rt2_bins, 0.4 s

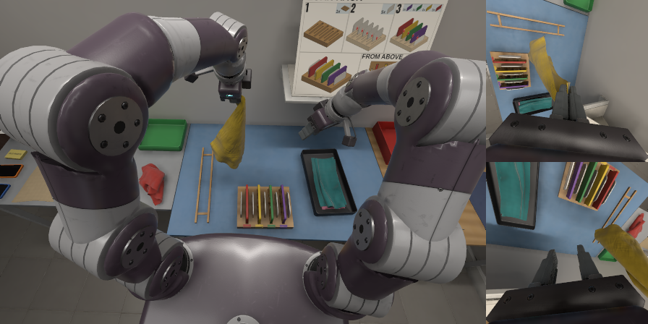R 473 -169 1157, 22 28 -93, -56 82 12, 39. L 480 65 1277, 41 0 -91, 91 0 41, 6. Base. Head 5 57. Camera 12 5 1678, 54 4 -84, 8 -100 0

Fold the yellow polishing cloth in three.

0 123 126 119 131 117 176 148 128 127 128 128 128 128 255 128 128 128 128 128
